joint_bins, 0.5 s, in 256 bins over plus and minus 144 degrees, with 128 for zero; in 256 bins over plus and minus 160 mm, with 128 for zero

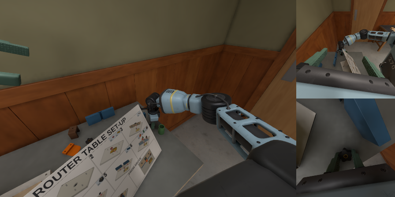R joints 88 27 -101 61 -91 70 -44, 569 -230 20, 1 1 -100, 98 -19 1, 36. L joints 85 45 -26 112 -71 78 -17, 400 140 527, 25 -88 -40, -96 -17 -21, 110. Torso joints 512. Base. Camera 103 -30 594, 77 -28 -57, -34 -94 0

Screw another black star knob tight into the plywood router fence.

135 131 128 134 131 134 130 60 128 128 128 128 128 128 128 255 128 128 128 128
